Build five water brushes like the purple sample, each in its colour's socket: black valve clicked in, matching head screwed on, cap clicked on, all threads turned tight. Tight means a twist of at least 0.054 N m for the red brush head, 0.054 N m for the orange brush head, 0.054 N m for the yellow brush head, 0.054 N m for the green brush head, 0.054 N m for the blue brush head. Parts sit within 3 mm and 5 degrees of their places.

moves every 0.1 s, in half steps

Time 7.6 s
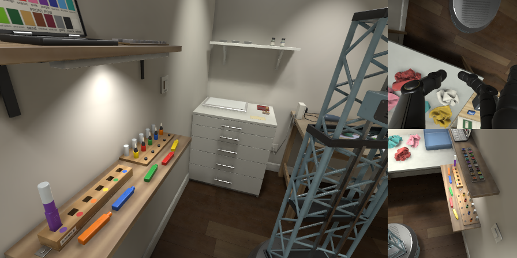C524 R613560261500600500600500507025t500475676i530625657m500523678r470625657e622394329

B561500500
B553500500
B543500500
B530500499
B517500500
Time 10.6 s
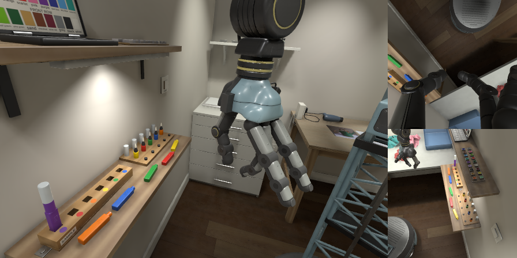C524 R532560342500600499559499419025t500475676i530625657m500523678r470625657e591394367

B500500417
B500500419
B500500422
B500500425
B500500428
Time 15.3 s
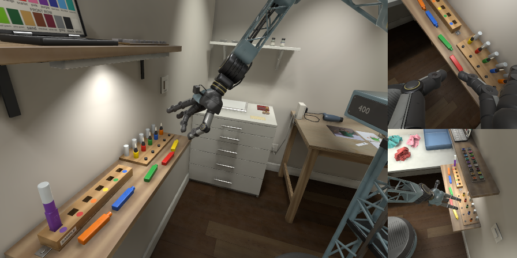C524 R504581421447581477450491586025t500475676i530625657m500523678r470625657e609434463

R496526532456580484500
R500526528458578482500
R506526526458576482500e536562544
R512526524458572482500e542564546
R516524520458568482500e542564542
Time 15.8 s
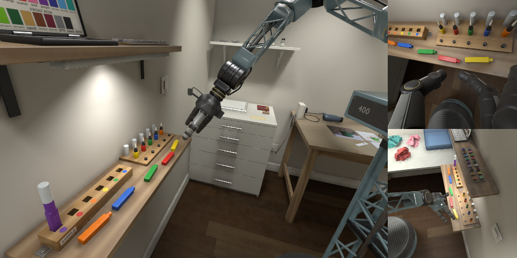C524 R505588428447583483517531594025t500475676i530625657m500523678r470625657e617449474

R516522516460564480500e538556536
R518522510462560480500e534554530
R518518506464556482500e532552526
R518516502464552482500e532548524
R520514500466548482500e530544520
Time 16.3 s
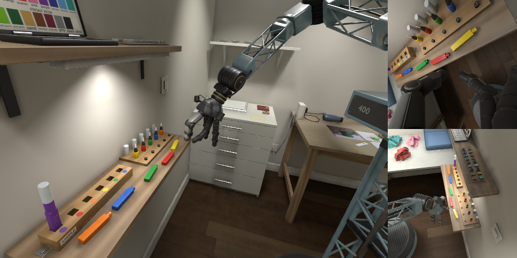C524 R509593431451585482562549561025t500475676i530625657m500523678r470625657e626463482

R518512498470542482500e524540516
R518510498474538484500e524536514
R514506494476534486500e522532512
R512504494478528488500e520528510
R510504494480524490500e516524508
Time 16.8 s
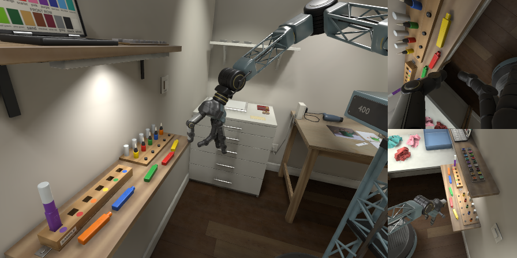C524 R513595430457587476585548522025t500475676i530625657m500523678r470625657e633471485

R508502496484518490500e516520508
R508502496488514492500e512518506
R506502496492510496500
hold
hold
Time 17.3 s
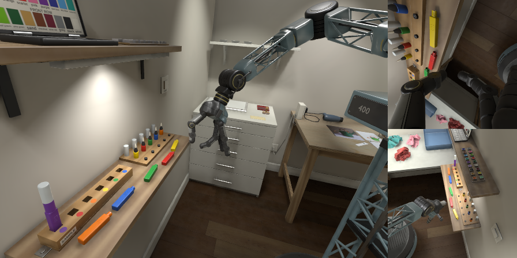C524 R515596429458587472589544505025t500475676i530625657m500523678r470625657e635475486

hold
R480500504492506490500
R458500506484514480500
R426500508472526468500
R410502509466532458500
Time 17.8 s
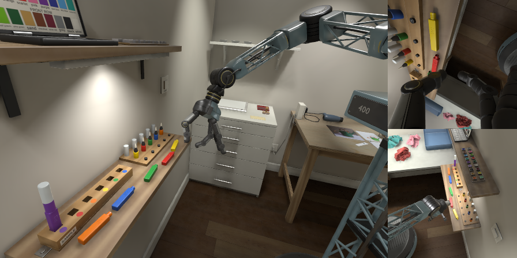C524 R508596430467588467594533492025t500475676i530625657m500523678r470625657e628480486

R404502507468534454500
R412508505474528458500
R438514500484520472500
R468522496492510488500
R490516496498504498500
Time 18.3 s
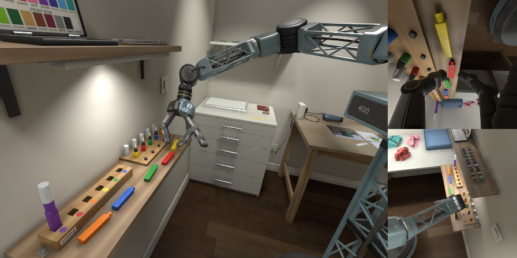C524 R490598431485587454595500469025t500475676i530625657m500523678r470625657e606492481

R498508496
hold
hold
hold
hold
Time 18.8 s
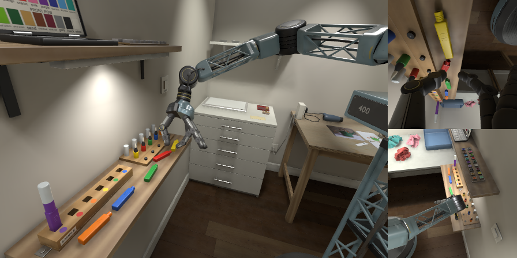C524 R490600430485587454595500468025t500475676i530625657m500523678r470625657e606493481

R496500500502514500500
R492500500504528502500
R492498500504542502500
R492500500502546504500
R492506498500536504500
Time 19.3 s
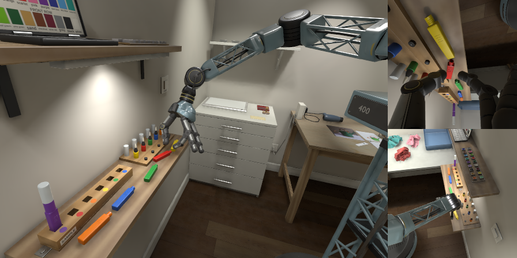C524 R488600430473588461584502445025t500475676i530625657m500523678r470625657e607484481

R494514496500522504500
hold
hold
hold
R500500498
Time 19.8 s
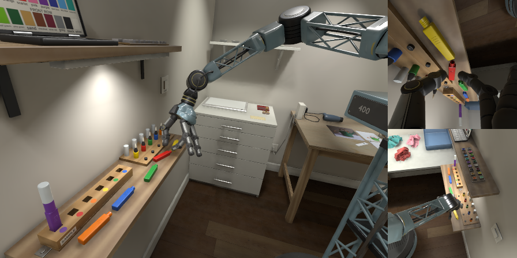C524 R487601430467587464578503437025t500475676i530625657m500523678r470625657e606482480

hold
hold
hold
R498508496502502500500
R496518494
R494526490500502500500
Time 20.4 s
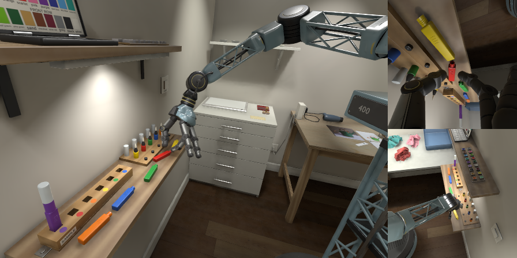C524 R487603429467588465577504437025t500475676i530625657m500523678r470625657e605481480

R494530492
R494524494
R494518496
hold
hold
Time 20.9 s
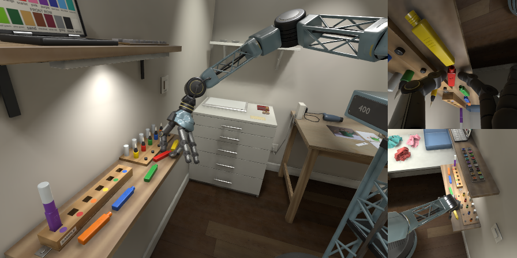C524 R485608428467587464577503436025t500475676i530625657m500523677r470625657e602485479

hold
Rt500503500m500498501
Rt500505500m500497501
Rm500496501
Rt500505500m500496500
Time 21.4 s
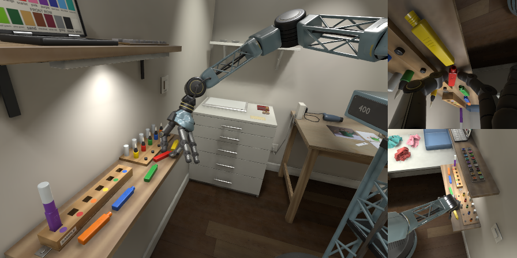C524 R485608428467587464577503436020t500479676i530625657m500521678r470625657e602485479

Rt500504500m500495500
Rt500501500m500495500
Rt500502499i500499501m500495498r500498501
Rt500506497i500495504m500489496r500495504
Rt500509496i500493506m500485494r500493506
Ri500493506m500486495r500492506
Ri500492506r500492506
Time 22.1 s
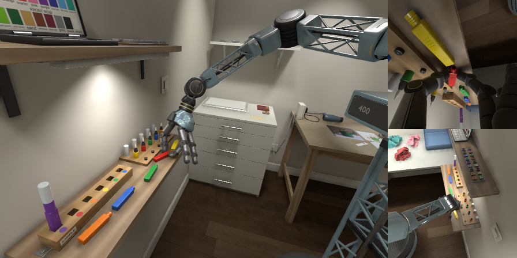C524 R485608428467587464577503436015t500481675i530620661m500519677r470620661e602485479

Ri500492506r500492506
Ri500492506r500492505
Ri500492505r500492505
Ri500492505r500492505
Ri500493504r500492505
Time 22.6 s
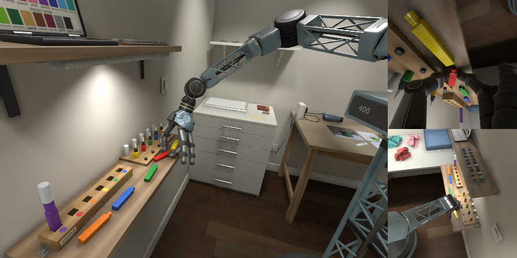C524 R485608428467587464577503436015t500481675i530607670m500519677r470606670e602485479

R500496500i500493504r500492505
R500488498502500500500i500494503r500492504
R496472490508494502500t500507498i500495503m500489497r500494503
R492458476516486504500t500504499i500496502m500493498e480448482
R484448456532474508500t500503499i500498500m500495498r500500499e464434470
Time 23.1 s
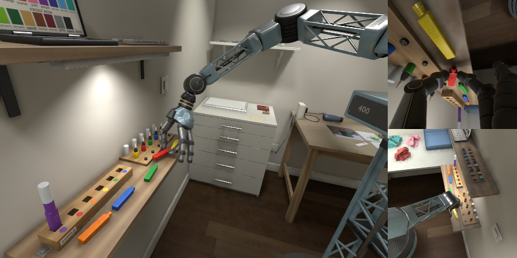C524 R484603426467589468580508440016t500481675i530599675m500520678r470596676e600479477

R478448438544462512500i500501499m500494498r500503498e446420454
R471450424552456514500m500493498r500504498e421398427
R469454420554454514500t500505498i500501500m500491497r500502500
R467458414556454514500t500506498i500498501m500489497r500498501
R465462408558452514500t500507498i500496502m500488496r500496502e407420389
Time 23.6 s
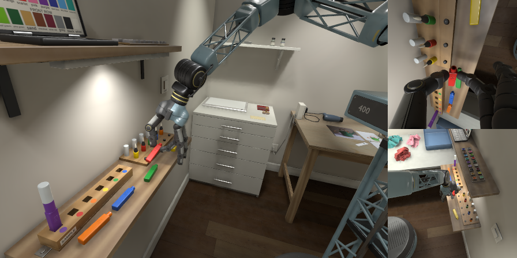C524 R478592408463593494592536482016t500481675i530599675m500520678r470599674e582455459

R461466400558452516500t500508497m500487495e411448393
R457472398556452516500i500497501m500487495r500498501e415468397
R455476398556452516500t500509497m500486495e415482393
R451480398556454514500e417492391
R449484400554456516500
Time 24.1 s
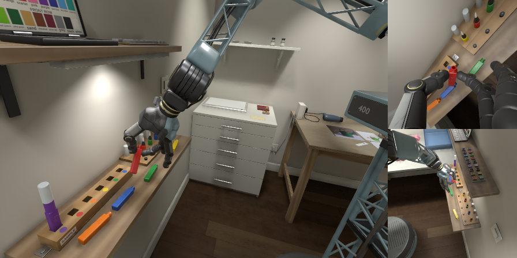C524 R466584384447583519581543540015t500481675i530595676m500519678r470596676e560447432

R445488400554456516500
R445494402552458514500
R441496402550458514500
R439500404550460514500
R437504408548460514500
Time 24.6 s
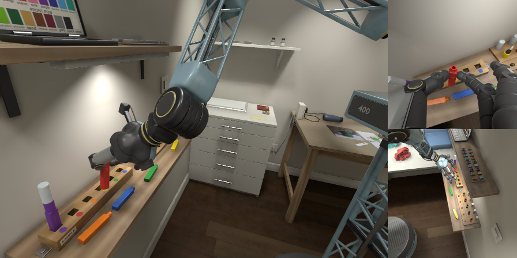C524 R453582361430566527555527579015t500481675i530595676m500519678r470595676e544450403

R439508414544464512500
R444508428540468512500
R456510448530476510500
R470516468518486506500
R484514484
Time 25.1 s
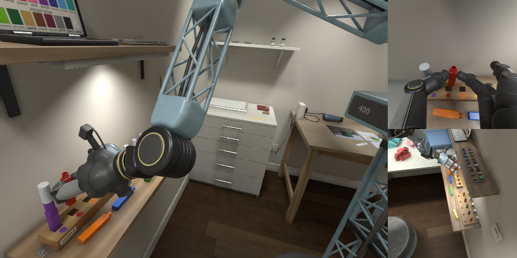C524 R439583342416548525529501596015t500481675i530595676m500519678r470595676e535458384

Rt500507498m500488496r500499500
R498502500t500504499m500493498
R500500502t500503499i500503499m500494498r500502499
Ri500505498r500505498
Ri500506497r500506497
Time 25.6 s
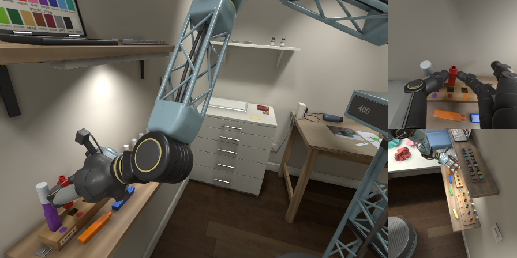C524 R438585341416548525529500596016t500480676i530597675m500520678r470596675e535459383

Rr500505498
R500500502
hold
Ri500502499r500501499
hold
R502502498502496498500
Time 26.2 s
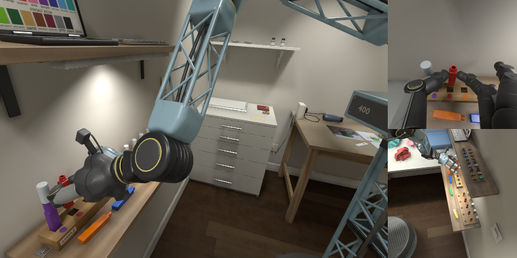C524 R438585341416548525529500596016t500480676i530602673m500520678r470602673e535459383

R508504496504490498500e502498510
R512506496506490498500
R514506492502494498500
R512506490
R508506492
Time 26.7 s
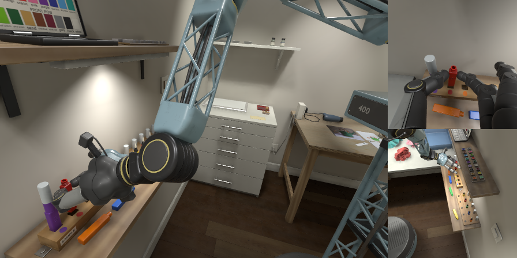C524 R440586339415549522523497597016t500480676i530602672m500520678r470602672e535459384

R504510498
R502516500
R500520500
R500520500
R500520500
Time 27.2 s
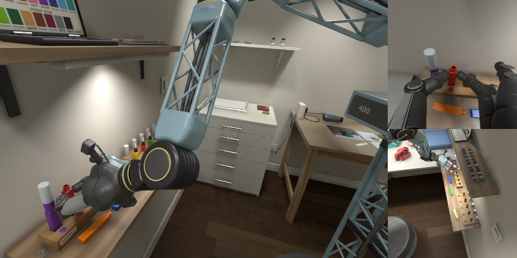C524 R441590339415549522523498597016t500480676i530602672m500520678r470602672e534462384

R502520500
R502516500
R500514500
R500510500
hold
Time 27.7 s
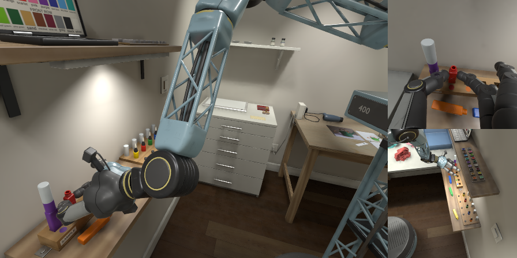C524 R441594339415549522523498597016t500480676i530602672m500520678r470602672e533465383

hold
Rm500495499
Rt500501500m500498500
Rt500499500m500501500
hold
Rt500499500
